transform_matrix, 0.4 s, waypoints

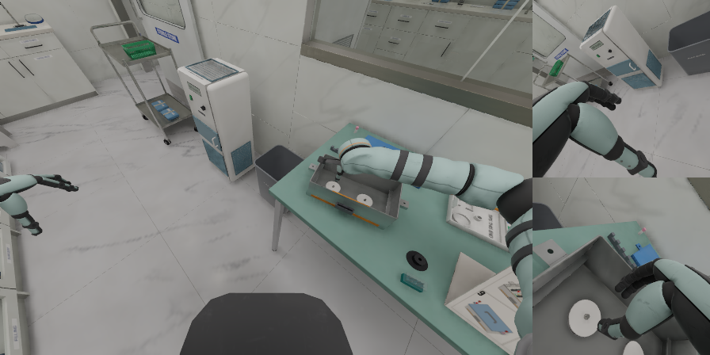R 546 -261 90, 0 0 -100, 86 -51 0, 41, tips 13 13 104, 18 66 105, 4 67 106. L 321 441 252, 0 0 -100, -100 0 0, 81, tips 13 10 103, 18 -89 104, 3 -90 105. Base. Head 0 44. Camera 140 1 580, 62 0 -78, 0 -100 0
right matrix: 0.505 0.863 -0.001 0.546 0.863 -0.505 0.004 -0.261 0.003 -0.003 -1.000 0.090; gripper: 0.041; thumb: 0.013 0.013 0.104; index: 0.018 0.066 0.105; middle: 0.004 0.067 0.106
left matrix: -0.002 -1.000 0.002 0.321 -1.000 0.002 -0.005 0.441 0.005 -0.002 -1.000 0.252; gripper: 0.081; thumb: 0.013 0.010 0.103; index: 0.018 -0.089 0.104; middle: 0.003 -0.090 0.105
base: 0.000 0.000 0.000
head: 0.001 0.769

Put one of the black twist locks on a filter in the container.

right matrix: 0.504 0.864 -0.005 0.546 0.864 -0.504 -0.001 -0.261 -0.003 -0.004 -1.000 0.185; gripper: 0.044; thumb: 0.013 0.012 0.104; index: 0.018 0.067 0.105; middle: 0.004 0.068 0.106
left matrix: 0.000 -1.000 -0.001 0.320 -1.000 0.000 0.000 0.442 0.000 0.001 -1.000 0.251
